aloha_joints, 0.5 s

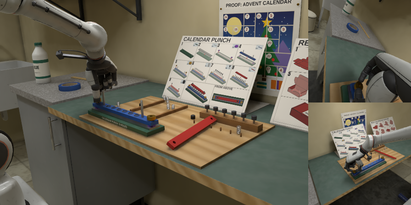R joints -17 -2 117 25 44 -70, 531 243 918, 3 2 -100, 62 78 3, 8, tips 24 44 155, 26 85 156, 9 62 100, -14 58 88, -31 58 80. Torso joints 363. Base. Camera -57 -750 1229, 63 72 -28, 74 -67 -5
[-0.289, -0.041, 2.035, 0.428, 0.766, -1.223, 0.06, 0.024, 0.044, 0.155, 0.026, 0.085, 0.156, 0.009, 0.062, 0.100, -0.014, 0.058, 0.088, -0.031, 0.058, 0.080, 0.363, 0.000, 0.000, 0.000]

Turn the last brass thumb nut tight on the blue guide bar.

[-0.288, -0.040, 2.037, 0.430, 0.765, -1.224, 0.10, 0.013, 0.042, 0.155, 0.036, 0.087, 0.156, 0.009, 0.062, 0.099, -0.014, 0.058, 0.089, -0.031, 0.058, 0.080, 0.363, 0.000, 0.000, 0.000]
